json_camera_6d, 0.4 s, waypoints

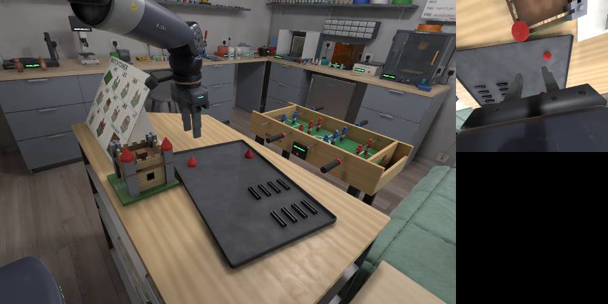R -97 -60 640, 0 84 54, -60 -43 67, 41. Base. Camera 429, 6 -87 -50
{"arm": {"position": [-0.097, -0.060, 0.640], "rotation": [-0.797, 0.324, -0.510, -0.604, -0.427, 0.673], "gripper": 0.041}, "base": [0.000, 0.000, 0.000]}

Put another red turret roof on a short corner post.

{"arm": {"position": [0.030, -0.058, 0.749], "rotation": [-0.777, 0.508, -0.372, -0.602, -0.429, 0.673], "gripper": 0.041}, "base": [0.000, 0.000, 0.000]}
